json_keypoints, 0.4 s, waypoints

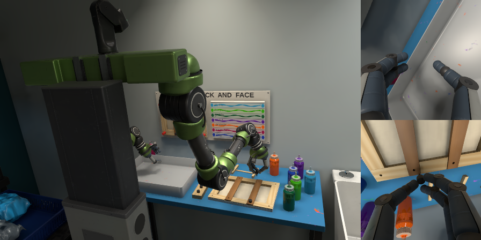R 598 -379 83, 19 11 -98, 9 99 13, 5, tips 0 -13 145, 12 13 147, -12 5 145. L 641 221 87, 72 -26 -64, -68 -44 -59, 46, tips 0 32 145, 12 -31 147, -12 -31 147. Base. Camera -713 -571 805, 87 40 -30, 39 -92 -10
{"right": {"points": [575.2, -392.0, 200.1, 596.4, -391.3, 81.3, 598.7, -366.5, 84.5], "thumb": [0.0, -12.9, 144.8], "index": [11.5, 13.1, 147.1], "middle": [-11.5, 5.5, 145.0]}, "left": {"points": [555.0, 252.8, 163.9, 618.7, 206.9, 67.3, 663.8, 235.7, 106.0], "thumb": [0.0, 31.7, 145.5], "index": [11.5, -31.4, 146.6], "middle": [-11.5, -31.4, 146.6]}, "base": [0.0, 0.0, 0.000]}

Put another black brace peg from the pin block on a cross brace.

{"right": {"points": [577.7, -401.9, 191.8, 599.4, -399.7, 73.4, 601.6, -380.0, 75.8], "thumb": [0.0, -10.6, 144.2], "index": [11.5, 8.1, 146.1], "middle": [-11.5, 5.5, 146.0]}, "left": {"points": [554.8, 254.0, 163.9, 618.5, 208.0, 67.4, 663.7, 236.9, 106.2], "thumb": [0.0, 31.7, 145.3], "index": [11.5, -31.3, 146.1], "middle": [-11.5, -31.3, 146.1]}, "base": [0.1, -0.6, 0.000]}
